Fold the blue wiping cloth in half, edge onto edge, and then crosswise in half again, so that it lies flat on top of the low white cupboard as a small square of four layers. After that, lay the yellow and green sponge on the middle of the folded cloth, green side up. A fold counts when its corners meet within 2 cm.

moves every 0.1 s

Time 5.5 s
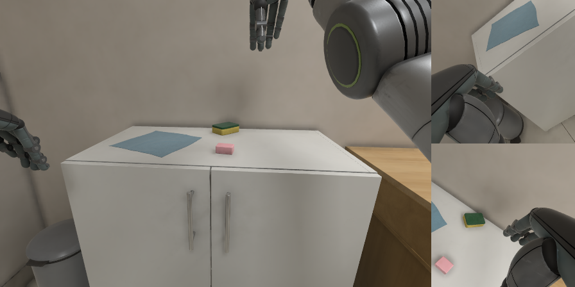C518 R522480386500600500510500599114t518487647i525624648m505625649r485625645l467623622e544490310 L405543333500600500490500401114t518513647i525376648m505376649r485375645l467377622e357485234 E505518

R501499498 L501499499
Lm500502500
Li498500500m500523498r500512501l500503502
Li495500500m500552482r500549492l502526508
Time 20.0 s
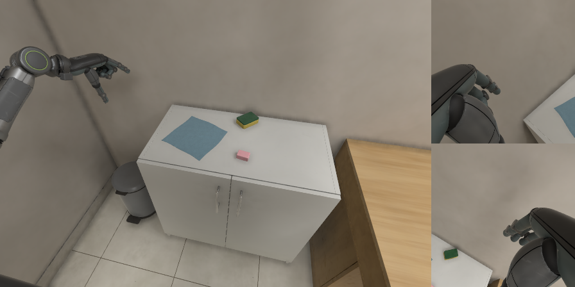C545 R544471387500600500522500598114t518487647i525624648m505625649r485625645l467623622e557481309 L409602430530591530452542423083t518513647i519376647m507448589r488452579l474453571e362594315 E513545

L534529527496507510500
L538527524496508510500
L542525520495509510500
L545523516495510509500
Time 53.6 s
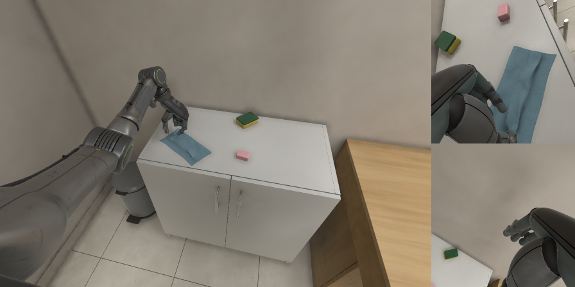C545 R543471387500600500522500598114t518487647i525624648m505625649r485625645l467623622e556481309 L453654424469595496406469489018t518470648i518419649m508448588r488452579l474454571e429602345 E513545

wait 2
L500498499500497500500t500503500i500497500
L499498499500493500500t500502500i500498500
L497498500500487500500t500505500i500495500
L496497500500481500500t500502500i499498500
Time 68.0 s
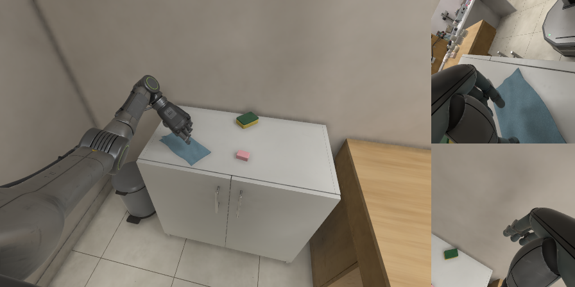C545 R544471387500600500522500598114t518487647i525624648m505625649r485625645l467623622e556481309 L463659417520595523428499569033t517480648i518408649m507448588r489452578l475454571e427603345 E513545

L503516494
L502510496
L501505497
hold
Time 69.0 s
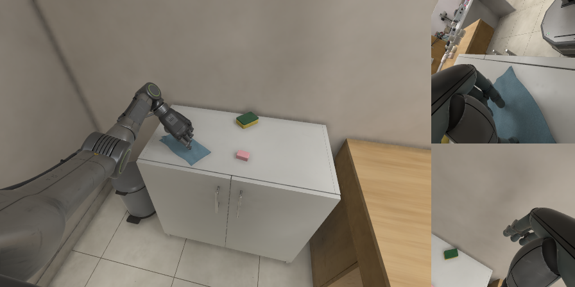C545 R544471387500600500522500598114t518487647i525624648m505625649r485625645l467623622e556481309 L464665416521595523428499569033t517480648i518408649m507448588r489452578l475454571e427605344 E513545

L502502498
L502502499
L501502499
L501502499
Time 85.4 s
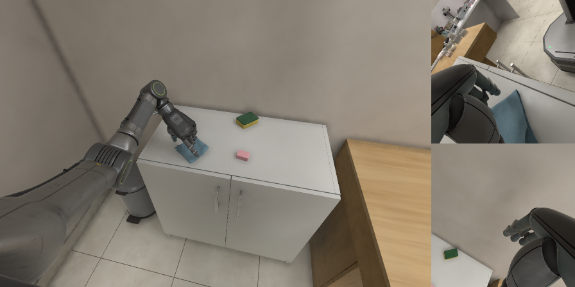C545 R544471387500600500522500598114t518487647i525624648m505625649r485625645l467623622e556481309 L467660406512598512425501566081t518512647i517377648m508448588r489452579l475454571e428611340 E513545

L499517498
L500516498
L501514498t500498501i500502501
L501509498
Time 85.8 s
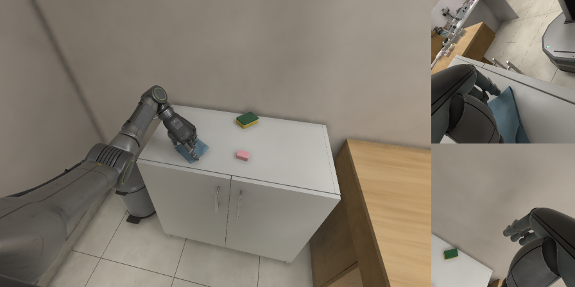C545 R544471387500600500522500598114t518487647i525624648m505625649r485625645l467623622e556481309 L467665406513599512425502566081t517512647i518378648m508448588r489452579l475454571e429611340 E513545

L502504497t500496501
Lt500499500i500502500
L503499496500499500500t500496501i500506501m500500499r500500499l500499499
L503499496t500490503i500511503m500500496r500500496l501499497
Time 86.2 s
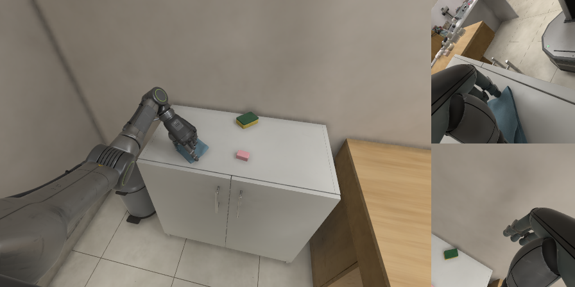C545 R544471387500600500522500598114t518487647i525624648m505625649r485625645l467623622e556481309 L467666406512599512425501566075t517509648i518384650m508448588r489452578l474453570e429612339 E513545

L503499495t501485504i501514503
L503499495m500500496r500500496l501499497
Lm500500496r500500496l501500497
L502501496m500500496l500500497
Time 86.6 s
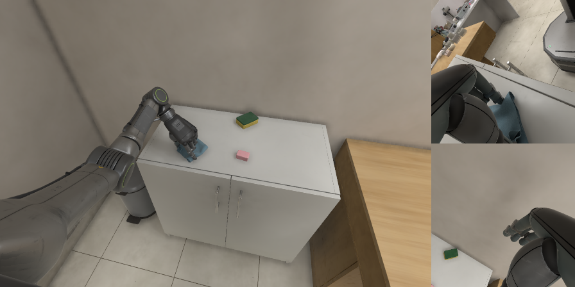C545 R544471387500600500522500598114t518487647i525624648m505625649r485625645l467623622e556481309 L468666405513598512425502566056t518498651i518399653m508448582r489452573l475453566e429613339 E513545

L502501496i500498499m500500496r500500497l500500497
L502501496m500500496r500499497l500499497
Lt500497500m500500496r499499497l500499497
Lm500499497r499499497
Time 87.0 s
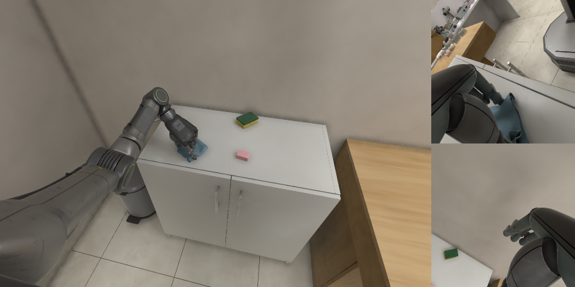C545 R543471387500600500522500598114t518487647i525624648m505625649r485625645l467623622e556481309 L469666405513598512425502566054t517497651i518401653m508448577r488452569l475452562e429613338 E513545

L501501497r499499498l500499498
Lm500498498
Lm500499499r500498499l500499499
Lr500498499
hold
L501499498r500499499
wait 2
L500499499
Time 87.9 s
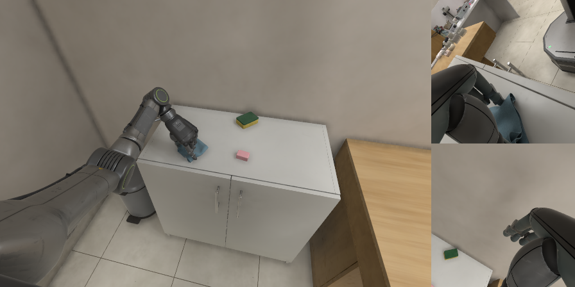C545 R544471387500600500522500598114t518487647i525624648m505625649r485625645l467623622e556481309 L469666404513599512425502566054t517496650i518402653m508446575r488449566l474450560e429614338 E513545

L501498498
hold
hold
hold
hold
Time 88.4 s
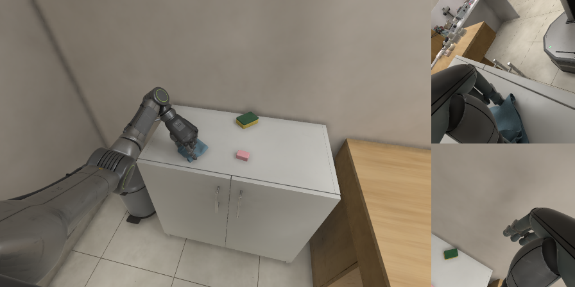C545 R544471387500600500522500598114t518487647i525624648m505625649r485625645l467623622e556481309 L469665404512599512425502566053t517495651i518402653m508446575r488449566l474450560e429614338 E513545

hold
L500499499
L501500498
L501502497500501500500
L502503496
L503503496
L503502496
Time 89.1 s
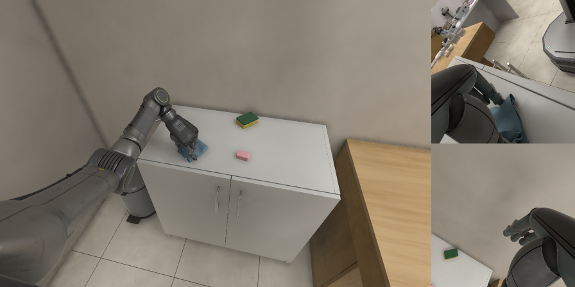C545 R544471387500600500522500598114t518487647i525624648m505625649r485625645l467623622e556481309 L469666404512599512425501566054t517496650i518402653m508446575r488449566l474450560e429614338 E513545

L503502496
hold
L503502497
hold
hold
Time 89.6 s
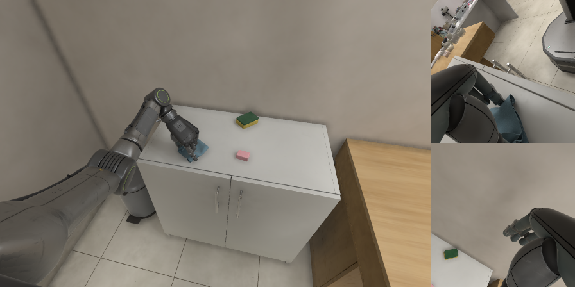C545 R544471387500600500522500598114t518487647i525624648m505625649r485625645l467623622e556481309 L470666404512599512425501566055t517498650i518403653m508446575r488449566l474450560e429615338 E513545

hold
L503501497
L504500496499500499500t501501500i500488498m500501503r500501502l501501502
L505500495499501498500t501509498i500479496m500502509r500502507l501502506
L506500494t501513497i500476495m500499509r500504508l501504507
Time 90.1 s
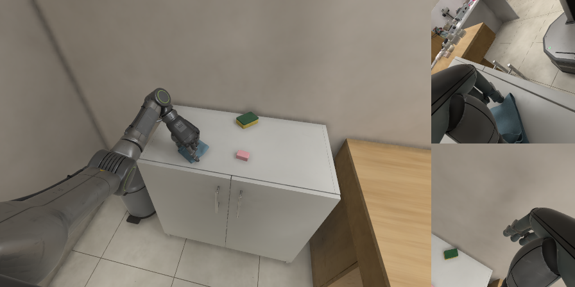C545 R544471387500600500522500598114t518487647i525624648m505625649r485625645l467623622e556481309 L471666403513598511425502567065t517503649i518392652m508448581r488451571l475452565e430615337 E513545

L507500493499501497500t501512497i500481495m500500507r500502508l501502507
L507499494498501497500t501509498m500500506r500500505l500500504
L505499495t500506498r500500502l500500502
L503500496r500500502l500500501
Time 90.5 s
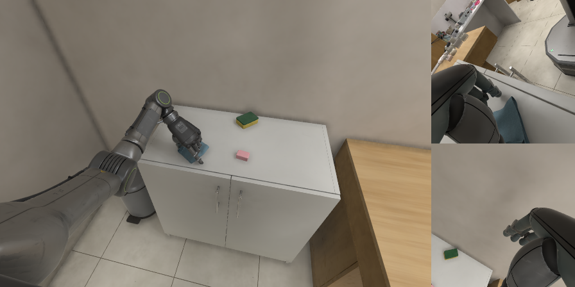C545 R543471387500600500522500598114t518487647i525624648m505625649r485625645l467623622e556481309 L472666401516598510426505567082t518515646i518382650m508448588r488452578l475454570e430615337 E513545

Lr500500501
L501500498500500500500
Lt501499501
Lt502498501
Lt501498501
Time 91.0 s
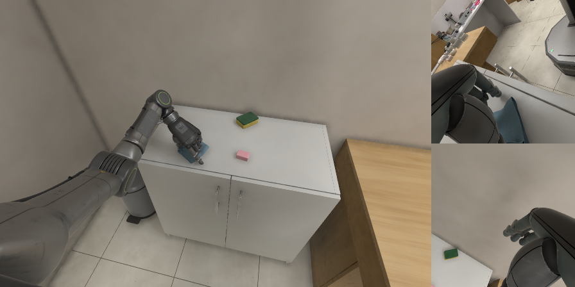C545 R543471387500600500522500598114t518487647i525624648m505625649r485625645l467623622e556481309 L473666401516598510426505567083t518515646i518382650m508448588r488452578l475454571e430616337 E513545

Lt501497501
L500499499t501496501
L500496499
L499492500t501492502i500498499
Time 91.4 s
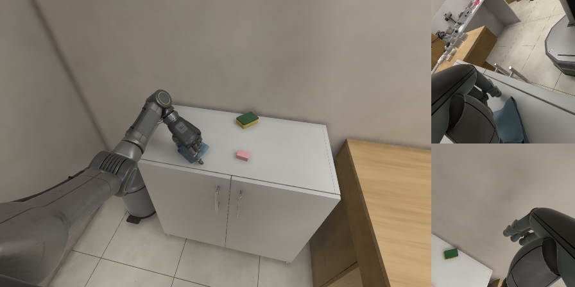C545 R543471387500600500522500598114t518487647i525624648m505625649r485625645l467623622e556481309 L472666401515598510426505567081t518514646i518382650m508448588r488452578l475454571e430615337 E513545

L498485501t501492502
L496478503t500493502i500499500
L495472504t499496501
L496471505501500501500t499494501i500502500m500500498r500499498l500499499
